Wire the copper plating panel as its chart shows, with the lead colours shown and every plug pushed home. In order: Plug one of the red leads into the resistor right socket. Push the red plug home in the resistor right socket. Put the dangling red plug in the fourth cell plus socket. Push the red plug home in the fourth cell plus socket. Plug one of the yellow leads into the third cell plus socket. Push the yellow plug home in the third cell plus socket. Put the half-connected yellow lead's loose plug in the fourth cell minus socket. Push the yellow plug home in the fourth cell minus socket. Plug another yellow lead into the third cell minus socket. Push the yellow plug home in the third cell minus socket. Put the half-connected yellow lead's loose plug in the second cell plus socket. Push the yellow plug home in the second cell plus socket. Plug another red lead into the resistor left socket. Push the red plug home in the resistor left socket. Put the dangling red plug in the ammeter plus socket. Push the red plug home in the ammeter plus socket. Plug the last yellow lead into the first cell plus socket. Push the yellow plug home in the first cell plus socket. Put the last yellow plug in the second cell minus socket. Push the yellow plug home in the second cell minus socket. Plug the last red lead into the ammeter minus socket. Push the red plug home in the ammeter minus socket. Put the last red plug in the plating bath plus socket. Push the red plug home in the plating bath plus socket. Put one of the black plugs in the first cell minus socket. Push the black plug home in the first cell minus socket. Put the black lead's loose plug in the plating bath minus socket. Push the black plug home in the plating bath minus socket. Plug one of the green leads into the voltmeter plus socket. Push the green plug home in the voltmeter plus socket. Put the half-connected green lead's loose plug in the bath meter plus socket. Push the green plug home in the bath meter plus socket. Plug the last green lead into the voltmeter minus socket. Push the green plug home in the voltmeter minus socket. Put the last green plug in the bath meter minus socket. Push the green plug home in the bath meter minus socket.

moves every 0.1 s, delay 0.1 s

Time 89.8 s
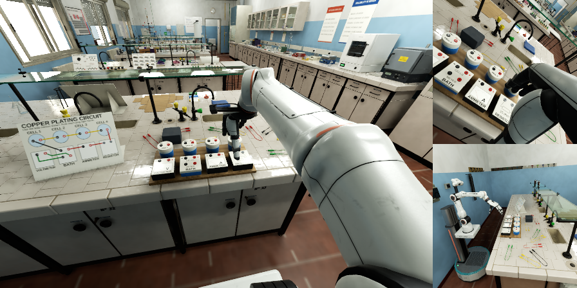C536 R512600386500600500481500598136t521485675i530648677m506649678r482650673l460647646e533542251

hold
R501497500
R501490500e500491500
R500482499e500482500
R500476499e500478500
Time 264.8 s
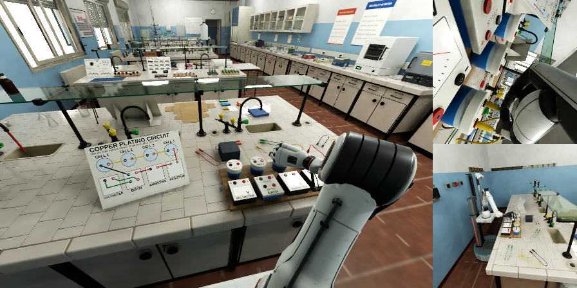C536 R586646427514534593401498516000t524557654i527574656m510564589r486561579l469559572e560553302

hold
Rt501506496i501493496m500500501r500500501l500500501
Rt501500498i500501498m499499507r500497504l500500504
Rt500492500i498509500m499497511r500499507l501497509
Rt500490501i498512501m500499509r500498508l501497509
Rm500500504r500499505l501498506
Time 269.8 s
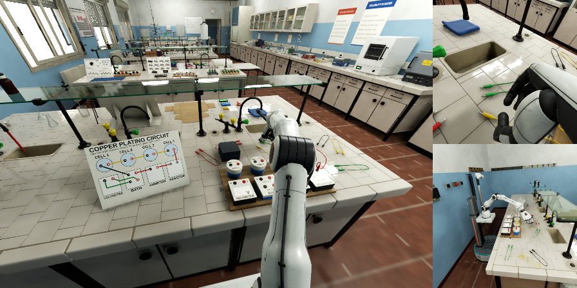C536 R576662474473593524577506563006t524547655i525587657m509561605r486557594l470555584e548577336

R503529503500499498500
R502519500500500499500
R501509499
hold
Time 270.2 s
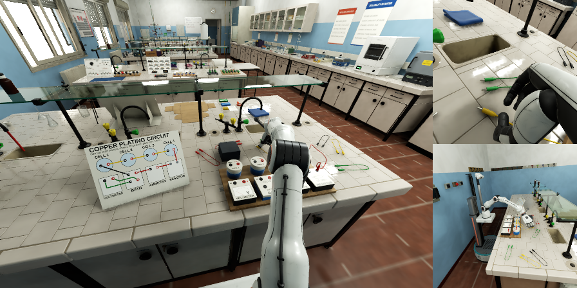C536 R577671476474594522576505565006t524547655i525587657m509561605r486557594l470555584e548581339

hold
hold
R495507504
R491516510
R489521511500501500500
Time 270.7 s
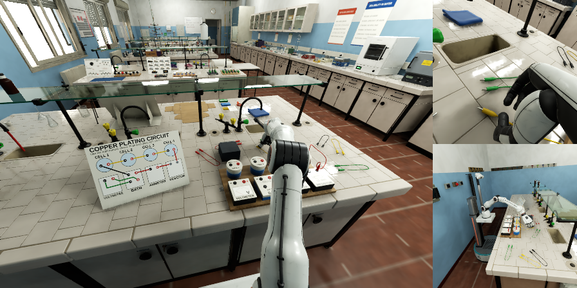C536 R576673477474594522576505565006t524547655i525587657m509561605r486557594l470555584e548584341

R491518508
R493512505
R496508503
R498503501
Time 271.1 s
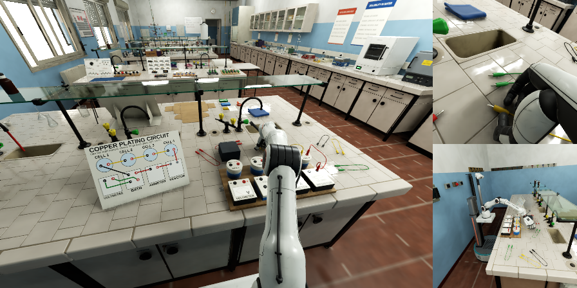C536 R572681481475594523577505564006t524547655i525587657m509561605r486557594l470555584e547589344

hold
hold
hold
R500500499
R500502499
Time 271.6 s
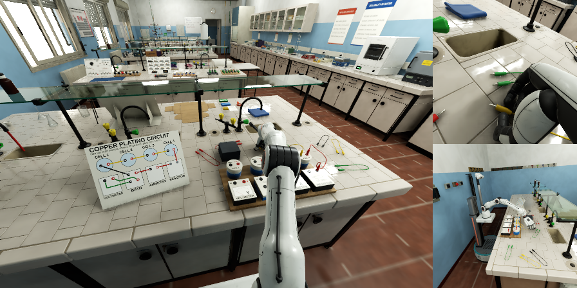C536 R572682481475594523577505564006t524547655i525587657m509561605r486557594l470555584e547589344

R500503499
R500503499
R499498499
hold
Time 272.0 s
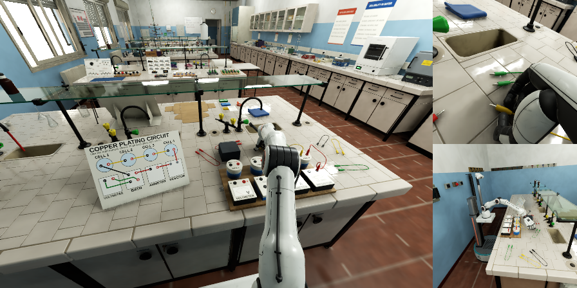C536 R572682481475594523577505564006t524547655i525586657m509561605r486557594l470555584e547589344

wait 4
Rt500505500i501495500
hold
Rt500504500i501494500
Rt500503500i500495500
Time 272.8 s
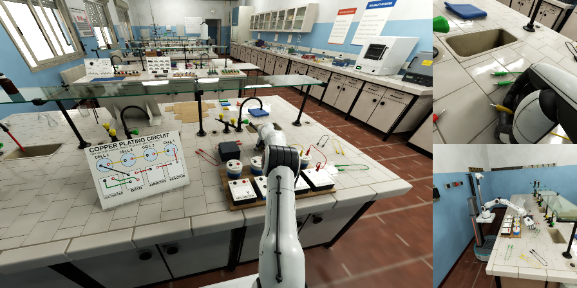C536 R572682481475594523577505564000t524551655i526582657m509561605r486557594l470555584e547589344

Ri500495500
Rt500499499i500499499
R500500498t501502498i501496497m500501498r500500498l500500499
R500501498t501506497i501493496m500500495r500500496l501500496
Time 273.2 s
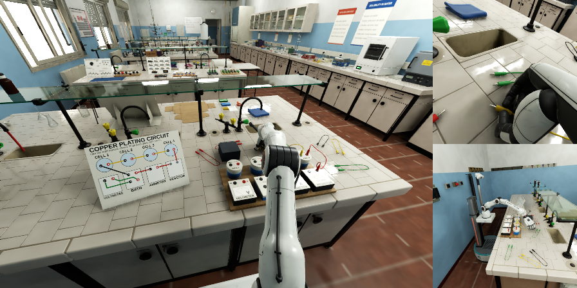C536 R572682481475594523577505564000t524551655i526579657m509561605r486557594l470555584e547589344

R500500499t501508496i501492496r500500496
R500500499m500500495r500500496l501501496
R499501499t501509497m500500495r500500496l501501496
Ri501493497m500500496r500500496
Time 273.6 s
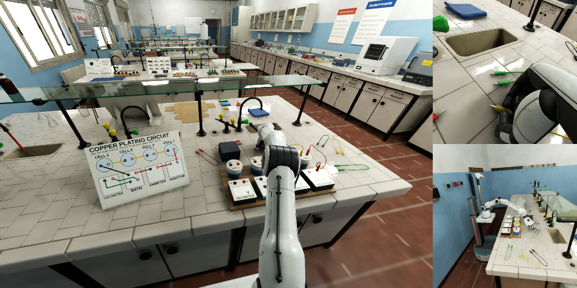C536 R572682481475594523577505564000t525552654i526578656m509562598r486557588l470556579e547589344

Rm500500496r500501496l500501497
Rm500500496r500501496l500501497
R500501499t501508496m500500496r499501496l500501497
Rm500501496r499501497l500501497
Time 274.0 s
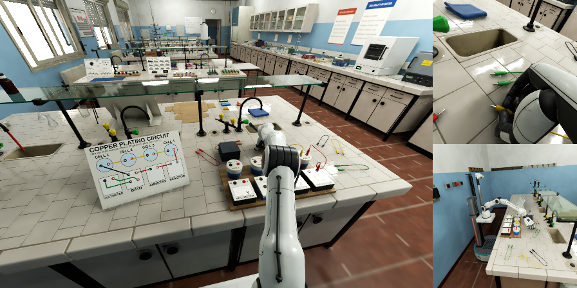C536 R572682481475594523577505564000t525553654i526578656m510562593r486558583l470558575e547589344

hold
Rm500502498r500502498l500501498
hold
hold
R500493498r499502499
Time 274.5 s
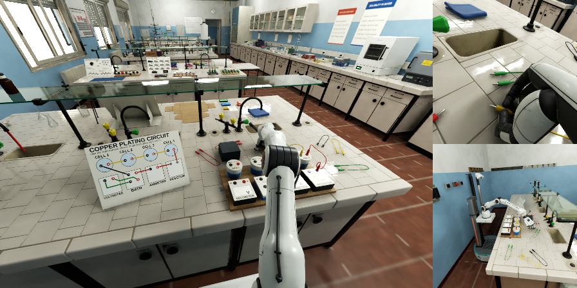C536 R572682481475594523577505564000t525552654i526578656m510564589r486560580l469559572e547589344

R499485497
R499472496501499500500
R499461494
R499447490501498500500
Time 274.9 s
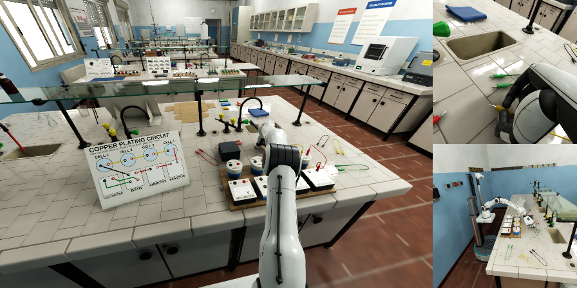C536 R572674480475594524576504564000t525553654i526578656m510564589r485561579l469559572e546583341

R497437486501496500500
R497430483501495500500
R496430481501496502500
R495435478501500508500
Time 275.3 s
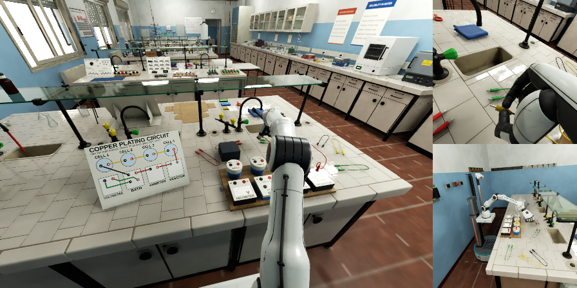C536 R571647475473593525573503568000t525553654i526578656m510564589r485561579l469559572e545569330

R494446476501506514500
R493465478500512522500
R493483481499517528500
R493494483498520530500
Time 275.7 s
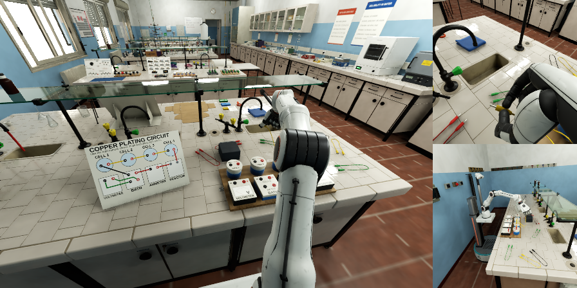C536 R568627466455584531579520558000t525553654i526578656m510564589r485561579l469559572e546561322

R492496483497520529500
R492497483497520529500
R491498483496521529500
R491498482495521529500
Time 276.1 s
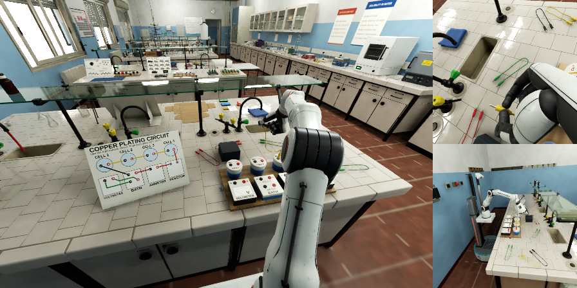C536 R564624460436561547576557531000t525553654i526578656m510564589r485561579l469559572e547557316

R490497482495520528500
R490497483495520528500
R489498483494520528500
R489499483493520529500
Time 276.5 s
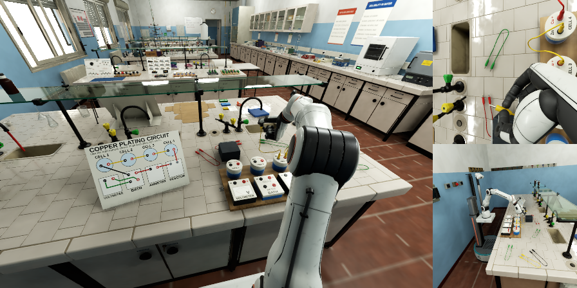C536 R559622454433536565551586505000t525553654i526578656m510564589r485561579l469559572e547553309

R490498483493519528500
R492500482492519528500
R493502481492519529500
R496503482492519529500
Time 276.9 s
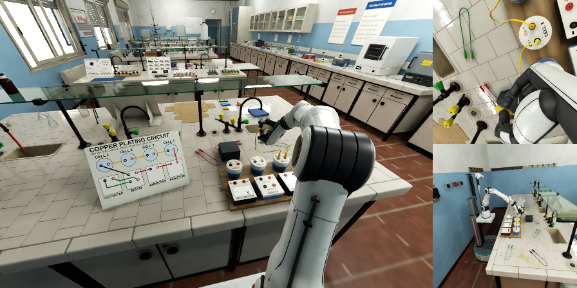C536 R556621446447516584503599483000t525553654i526578656m510564589r485561579l469559572e546550303

R499505482492519529500
R500506481491519529500
R500506482491518529500
R501505482492518529500
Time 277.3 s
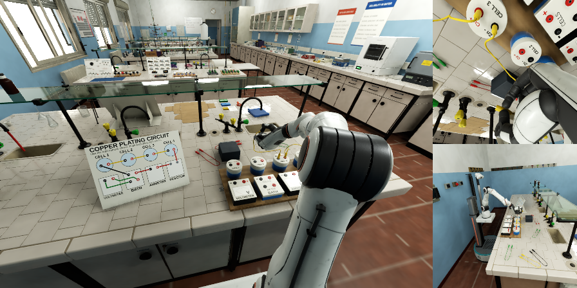C536 R557623440467510594461589477000t525553654i526578656m510564589r485561579l469559572e546547298

R500505483492518529500
R500504483492517528500
R501504483492517528500
R501503483492517529500
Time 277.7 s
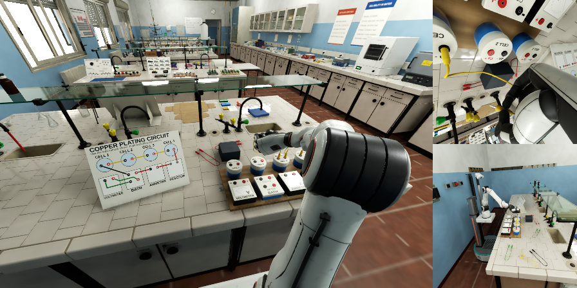C536 R559626433493514599418555486000t525553654i526578656m510564589r485561579l469559572e545546293

R501504483492517530500
R501505485493516528500
R501508486493515526500i502491496
R501512488495512522500
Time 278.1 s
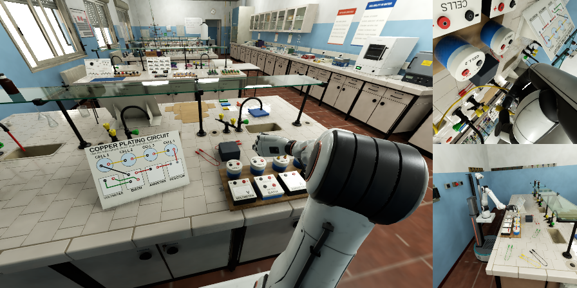C536 R560629427508525596402519503000t525553654i526578656m510564589r485561579l469559572e544544289

R501517491497509517500
R501522494498506510500
R501521496499504506500
R500512498
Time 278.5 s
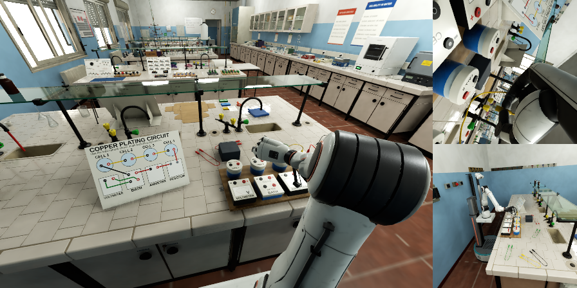C536 R561637423514533593401497516000t525552654i527578657m510564589r485561579l469559572e546545291

hold
R500499499
hold
hold
hold
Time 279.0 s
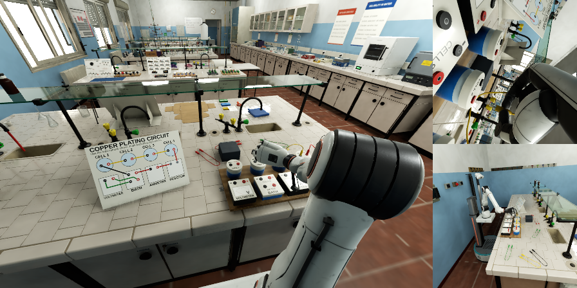C536 R561639423514533593401496517000t525552654i527578657m510564589r485561579l469559572e546546292

R499500499
R500502499500500501500
R500504500501500501500
R500505500
R500506500501501500500
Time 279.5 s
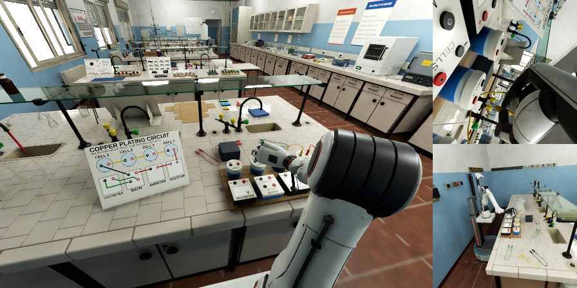C536 R561641423514533593402495516000t525552654i527578657m510564589r485561579l469559572e547546294

R500505499501501501500
R500504499501500501500
R500504499
R500505499501500500500
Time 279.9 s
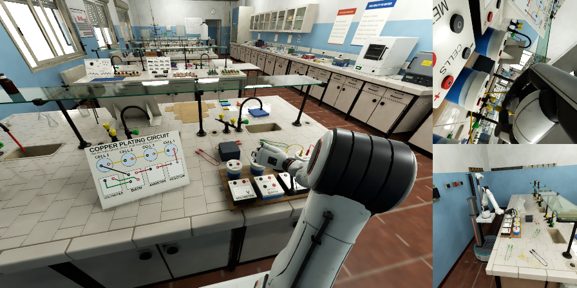C536 R561643423514532594402494517000t525552654i527578657m510564589r485561579l469559572e548547295

R499505499
R499504500
R500504500
R500504499
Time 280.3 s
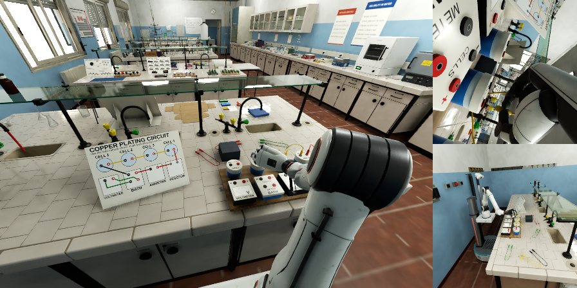C536 R561646423514531594402494517000t525552654i527578657m510564589r485561579l469559572e549548297

R500504499
R500504499
R500504499
R500503499
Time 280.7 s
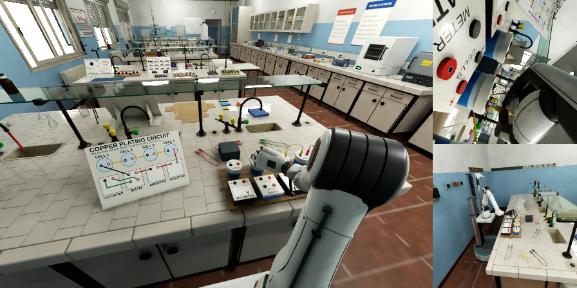C536 R561648423514531594402494517000t525552654i527578657m510564589r485561579l469559572e550548298

R499502499
R499502498
R499502498
R500502499
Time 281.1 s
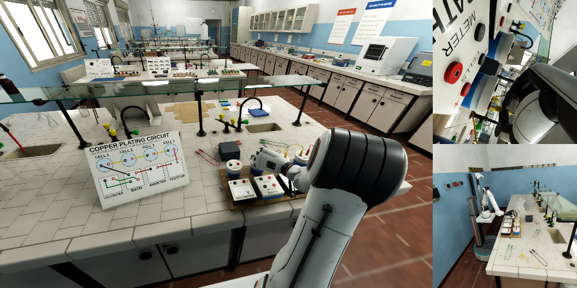C536 R561649423514531594402494517000t525552654i527578657m510564589r485561579l469559572e550549299

R500502499
R500502499
hold
R500499499
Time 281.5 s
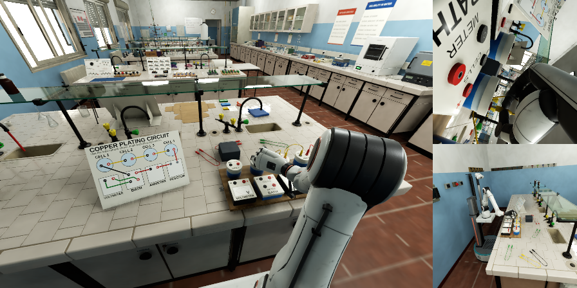C536 R561649423514531594402494517000t524552654i527578657m510564589r485561579l469559572e550549299

hold
hold
hold
R499500500
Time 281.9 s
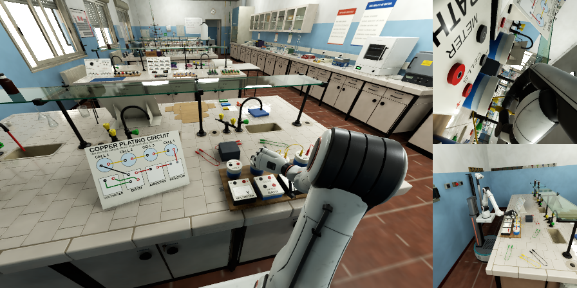C536 R561649423514531594402494517000t524552654i527578657m510564589r485561579l469559572e550549299

hold
hold
hold
R500500500
R500501501
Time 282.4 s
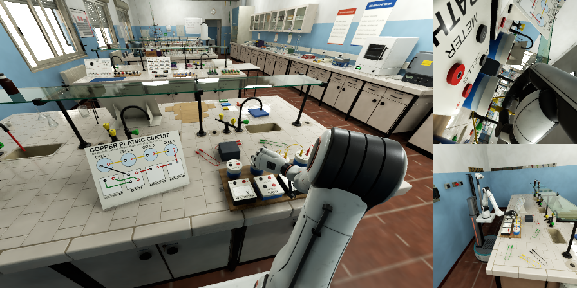C536 R561649423514531594402494517000t524552654i527578657m510564589r485561579l469559572e550549299

R500503501
R500505500
R500507499
R499508499
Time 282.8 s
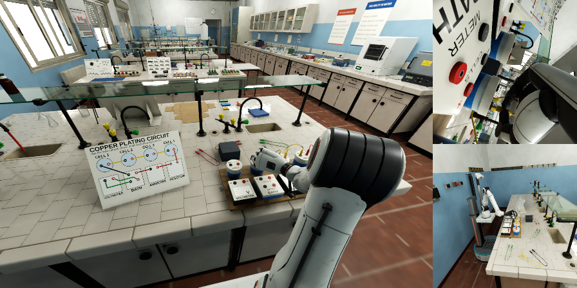C536 R561650423514531594402494517000t524552654i527578657m510564589r485561579l469559572e551549300

R499505500
hold
hold
Rt502509497
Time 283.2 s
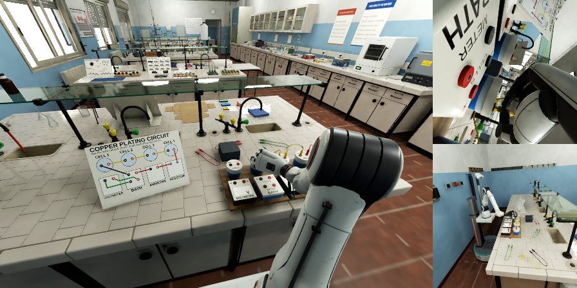C536 R561651423514531594402494517000t523552654i527578657m510564589r485561579l469559572e551550301

Rt501504499i500496498
R500501500t500499500i500499500
R500500500i500501500
R500498500t500498500i500502500
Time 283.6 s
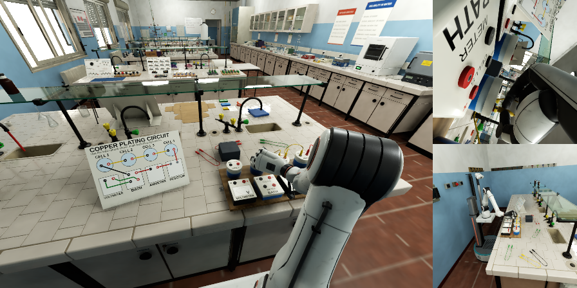C536 R561651423514531594402494517000t522551654i526578657m510564589r485561579l469559572e551550300

R500490500t501498500i500503500
R500482499t500497500i500504500
R500479498t500497500
R501481498t500499500i499503500m500498506r500498505l501498505
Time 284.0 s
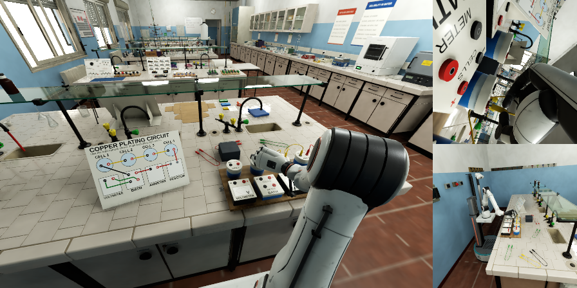C536 R561645423514531594402494517003t523548654i526582657m510564589r485561579l469559572e549548297

R501488499t501501500m499499508l500498504
R500496499m499500508r500497509l501498508
Rm500500504r500500506l501499504
Rm500500503r500500505
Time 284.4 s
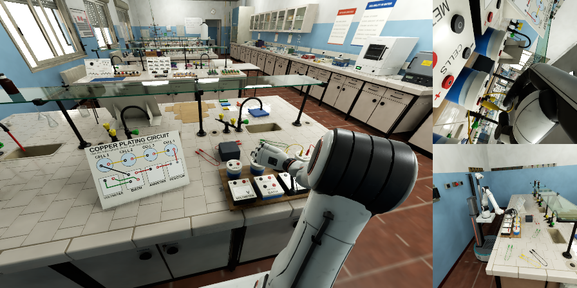C536 R562642423514531594402494517003t524549654i525584657m509563598r486558589l469556580e548547295

Rt501500501m500500503r500500503l500500502
Rt501502501i500497500m500499507r500499504l501499505
Rt501505501i501495500
R500500498t500505500i501494500r500499502
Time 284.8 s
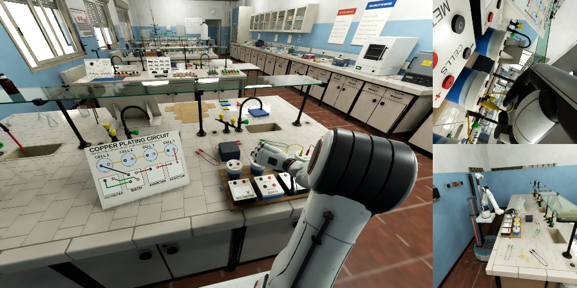C536 R562643423514531594402494517000t525551655i526582657m509561605r486558593l470555584e548547295

Rt500504500i501494500
Rt500504500i500494500
R500501500i500494499
R500503500t500504500i501494499
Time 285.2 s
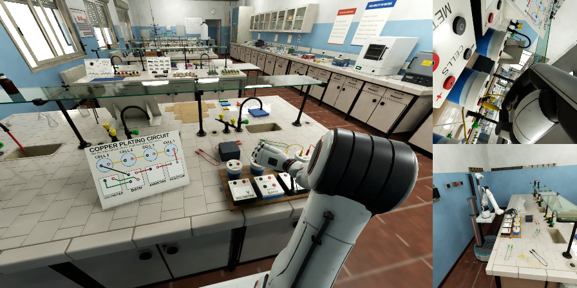C536 R562643423514531594402494517000t525556655i526575657m509561605r486557594l470555585e548547295

R500504499t500505499i501495498
R500505499t500505499
R500506499t500502498i500497498
R500507499t501506496i501493496m500500497r500500497l500501498
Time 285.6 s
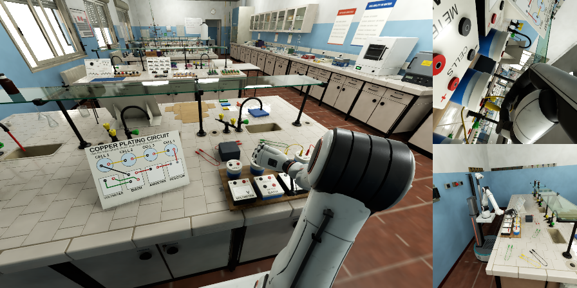C536 R562644423514531594402494517000t524557656i526574658m509561605r486557594l470555585e549547296

R499508499t502509495i502490494m500499495r500500496l501500496
R499510499t502510495i502489494r500500496l501501496
R500511499m500500495r500500496l501501496
R500512499m500500495r500500496l501501496
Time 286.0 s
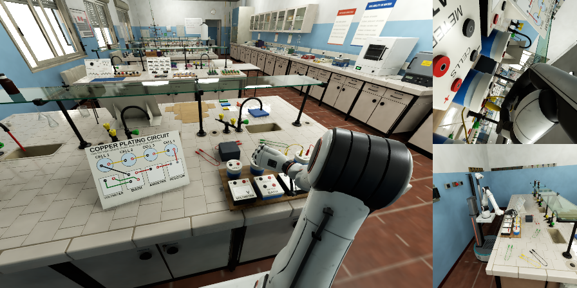C536 R562646423514530594402493517000t524557655i526574657m510561599r486557588l470557579e550548297

R500511500m500500495r500501496
R500513500m500500496r500501496l500501497
R500515499498500501500m500500496r500501496l500501497
R500500501500500500500m500500496r500501496l500501497
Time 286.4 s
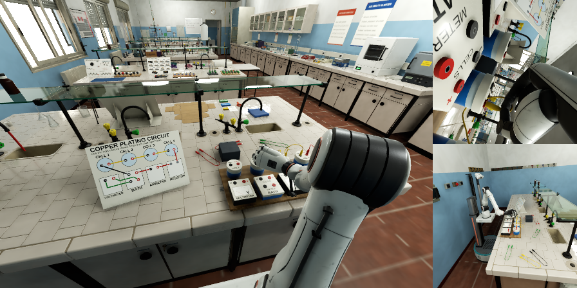C536 R562646423514531594402492517000t524557655i526574657m510561593r486558583l470558575e550548298

Rm500501497r500501497l500501497
Rm500502498r499502498
Rm499502498r499502498l500501499
Rm499502498l500501499
Rr500502499
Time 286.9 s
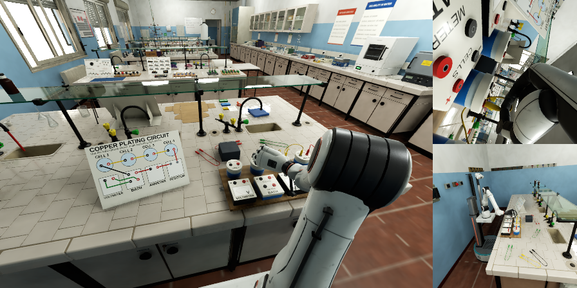C536 R562645423514530594402493517000t524557655i527574657m509564589r486561580l469560572e549548297

hold
R501500500
hold
R500500500
R500500500
hold
Ri502490494
Rt501505496i501495496m500500503r500499502l501499502
Rt501496498i500505498m500497509r500495505l502497507
Rt501490499i499512499m500498514r500497512l501497510
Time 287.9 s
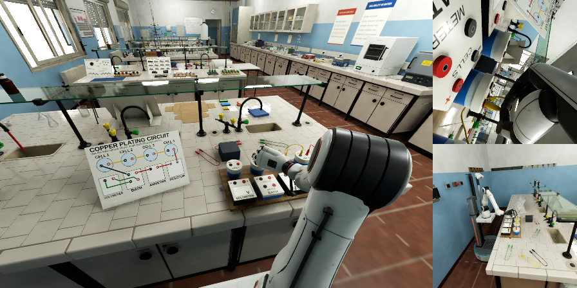C536 R562645423514530594402493517000t524557655i527574657m509564591r486560581l469559573e549548297

Rt500489501i498513501r500498510l501498508
Ri499508501m500500507l500499505
Rt500498500m500500503r500500503
Rl500500502
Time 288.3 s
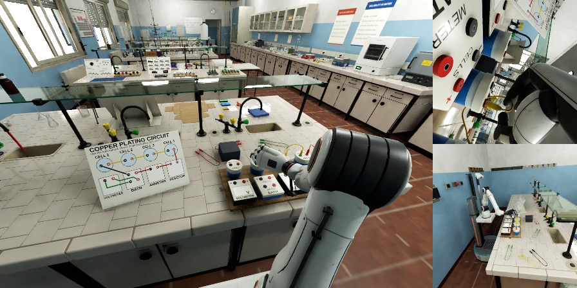C536 R562646423514530594402493517006t524546655i525587656m509561605r486557593l470556584e549548297

R500499498
R499498493
R498496486
R497492475
